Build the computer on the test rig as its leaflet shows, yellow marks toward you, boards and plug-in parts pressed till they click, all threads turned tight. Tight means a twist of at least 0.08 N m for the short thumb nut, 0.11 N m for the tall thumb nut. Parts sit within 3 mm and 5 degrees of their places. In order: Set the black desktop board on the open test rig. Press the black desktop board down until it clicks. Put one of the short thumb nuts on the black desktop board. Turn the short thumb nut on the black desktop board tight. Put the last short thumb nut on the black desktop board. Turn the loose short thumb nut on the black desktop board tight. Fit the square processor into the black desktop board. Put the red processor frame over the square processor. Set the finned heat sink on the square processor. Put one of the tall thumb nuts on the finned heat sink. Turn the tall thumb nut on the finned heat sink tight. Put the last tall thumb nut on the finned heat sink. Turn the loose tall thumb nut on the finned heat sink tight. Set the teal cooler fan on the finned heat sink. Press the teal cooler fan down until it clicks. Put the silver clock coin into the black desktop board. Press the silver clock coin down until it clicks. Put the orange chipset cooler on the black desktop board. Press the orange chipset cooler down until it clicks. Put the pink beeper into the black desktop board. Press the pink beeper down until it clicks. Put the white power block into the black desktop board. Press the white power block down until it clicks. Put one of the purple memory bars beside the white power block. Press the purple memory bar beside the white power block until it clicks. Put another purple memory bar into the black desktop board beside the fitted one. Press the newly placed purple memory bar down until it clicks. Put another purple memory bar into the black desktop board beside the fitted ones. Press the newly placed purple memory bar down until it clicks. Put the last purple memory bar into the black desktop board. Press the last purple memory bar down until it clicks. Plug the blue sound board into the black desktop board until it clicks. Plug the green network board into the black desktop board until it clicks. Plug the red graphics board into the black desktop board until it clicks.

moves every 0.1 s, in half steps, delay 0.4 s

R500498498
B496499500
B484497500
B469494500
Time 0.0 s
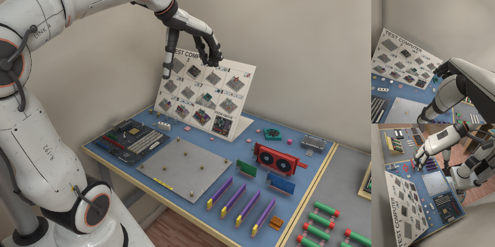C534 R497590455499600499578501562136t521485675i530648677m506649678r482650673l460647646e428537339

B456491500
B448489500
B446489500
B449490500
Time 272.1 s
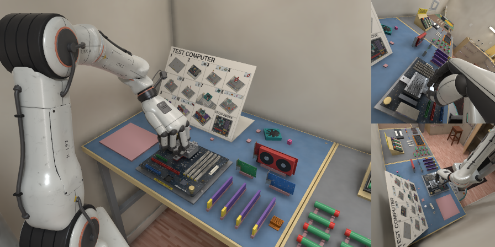C534 R484654432501600501570500429009t522551677i534580678m509582679r486557586l470556577e439540359

R503502497500606502500r499502498l500501498
R503502497502608502500
R503502497502608502500
R501502496503606503500r500502499l500501500
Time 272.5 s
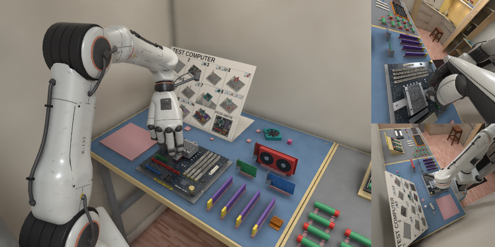C534 R484654433501600500487500401009t522551677i534580678m509581678r486559581l469558573e450550377

R501502496503578503500
R501502496503534503500
hold
R500502498502500500500
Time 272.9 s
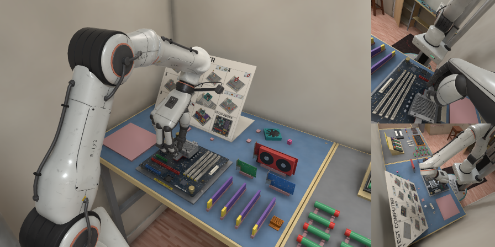C534 R484654433500600498419499442008t522551677i534580678m509581678r486560580l469559572e459551375

hold
Rt501518494m500490496
Rt500509498i499496499m500495498
R500502498502496500500t500499500i500501500m499500500
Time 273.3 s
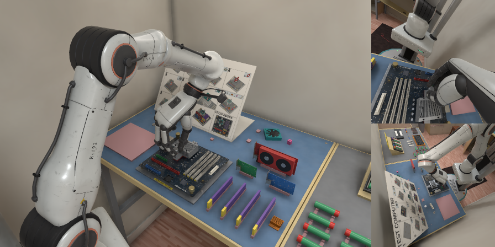C534 R484654432499600499411499455009t522551677i534580678m509581678r486561580l469560572e460550373

R500500498502488500500m500501500
R500500498500480500500t500499500i500502500m500502500
R500500498500454498500t500499500i500502500m500502500
R500496498500418498500t500497500i500503500m500503500
R498494500500398500500t500496500i500503500m500503500
R498496502498392500500i500502500
R498498500498394498500t500499500r500499502l500499502
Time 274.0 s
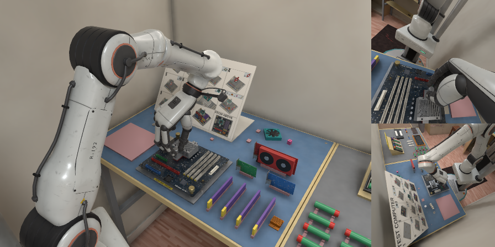C534 R484654432499600500417499444013t522549677i534583678m509584679r486561580l469560572e459551374

R498498500498392498500t500501500r500497508l501497507
R498496498498394498500m500500499r500498505l501498505
R497496497500394498500t499501500i500501500r500496506l501498507
R497496497500392498500r500497505l501499506
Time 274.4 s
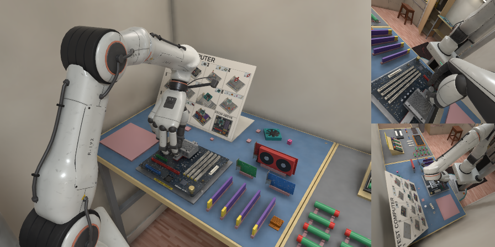C534 R484653433499600501479500402020t522545677i534586678m509587679r486561580l469560572e450549376

R498496498500392498500l501499505
R498498498500394498500r500500503
R497498495500394498500r500501502
R497498495502394498500r500501502l500500501
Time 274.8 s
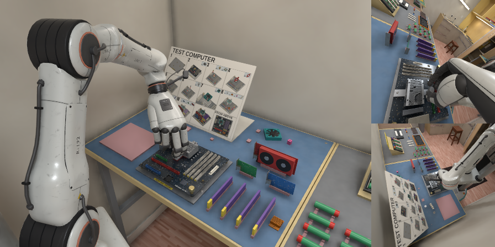C534 R484653433499600500556501417019t522546677i534586678m508587678r486557588l469556580e441542364

R499498496502400498500r500501502
R499498496502408498500
R499500496502418500500
R499500496504430501500l501500500
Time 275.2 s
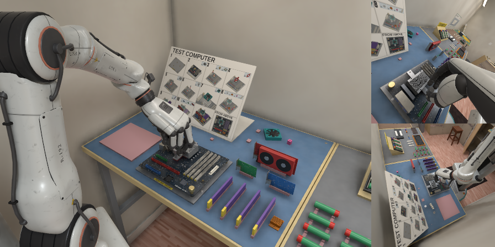C534 R484654432499600499599501484019t521546677i534587678m508587678r486556592l470556584e436536342

R501498496504454501500
hold
hold
hold
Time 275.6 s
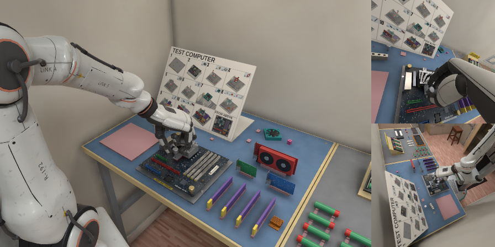C534 R484654432499600498587502548019t521546677i534587678m508587678r486557594l469556585e432536327

Rt500506500i500496500m500496500
R500500500500504498500i500495500m500495500
R500500500500510500500t500506500i500495500m500495500
R500500500500520500500t500500499i500495500m501500500
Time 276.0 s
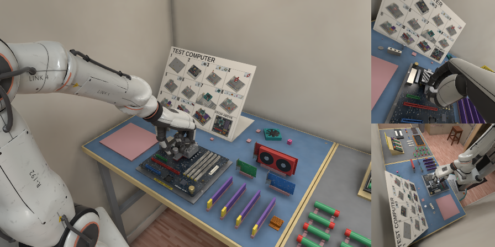C534 R484654432499600499580501560019t521546677i534587678m508587678r486557594l470556585e431536325

R500502498500548500500i499495500
R500502500500576500500t501507498i499499499m500497499
R500502500500592500500t502515496i498497498m499493497r500500497l500500497
R500502500498598500500t503521494i498494497m499490496r500500496l501500496
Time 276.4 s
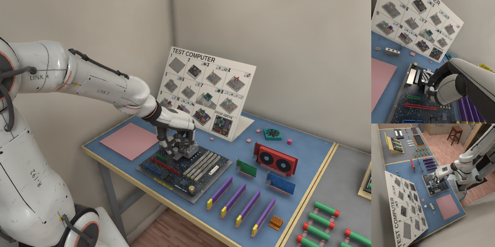C534 R484654432499600499583501555012t521549678i534582678m509583678r486557594l470556585e432536325

R502502500498602502500t502521494i498491497m499490496r500500496
R502502500498606502500r500500496l501501496
R502502498498608502500r500500496
R502502498497606503500r500501496l501501497
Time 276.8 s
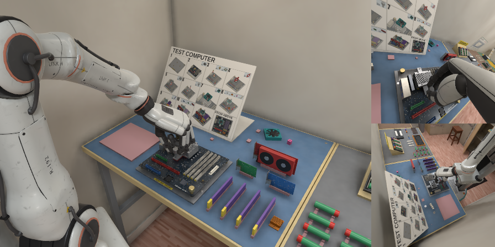C534 R483654432500600501600500491010t521551677i533581678m509583678r486557591l470556582e436536342

R503502497497606503500r500501496l500501497
R503502497498606502500
R503502497498606502500r499501496l500501497
R503504497499608504500
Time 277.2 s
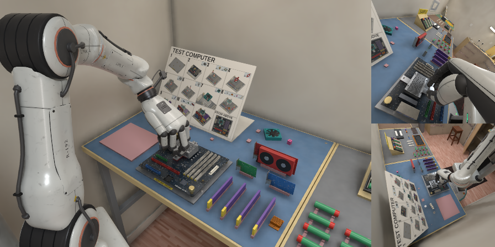C534 R484654433500600501562501422009t521552677i533581678m508583678r486557586l470557578e441542365

R501504494501608504500r499501497l500501497
R501502494502608502500
R501504496502608502500r500502498
R501504496502606502500
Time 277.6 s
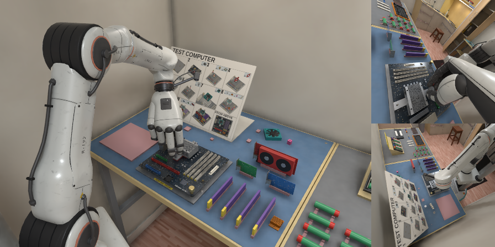C534 R484654433501600500487500401009t521552677i533581678m508583678r486558582l470558574e450550377

R499502496502578502500
R499502496503536503500
R498502498
hold
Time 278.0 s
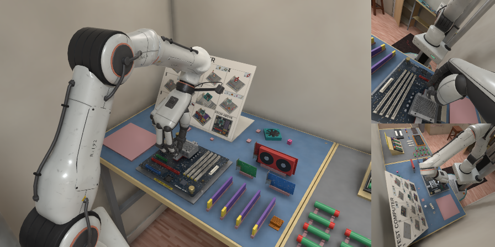C534 R484654433501600499419500441008t521552677i533581678m508583678r486560580l469559572e459551375

Rt501518494r499501500
Rt500509497i499496498m500496498r500501500
R498502498500496500500t500499500i500501500m500501500r500499500
R498502498500488500500r500499500
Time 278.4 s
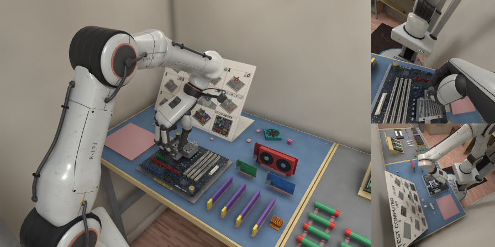C534 R484654432500600499411499455009t521552677i533581678m508583678r486560580l469559572e460550372

R498500500502478500500t500499500i500502500m500502500
R500498500502452500500t500499500i500502500m500502500
R498496500500420500500t500497500i500503500m500504500
R498496500498398500500t500496500i500503500m500504500
R498496500498392498500m500502500
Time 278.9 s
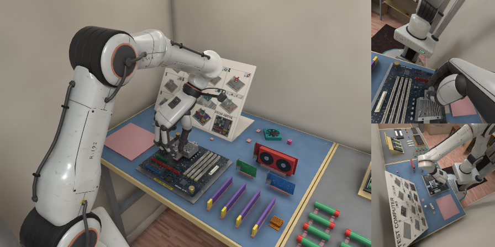C534 R484654432500600500415500447013t521549677i534583678m508584678r486559580l469559572e460550373

R498498500498392498500i500501500m500499500r500500504l500500503
R498498500498392498500r500499505l500498504
R498498500498392498500t500501500m501499500r500498510l501497508
R498496498498392498500l501498507
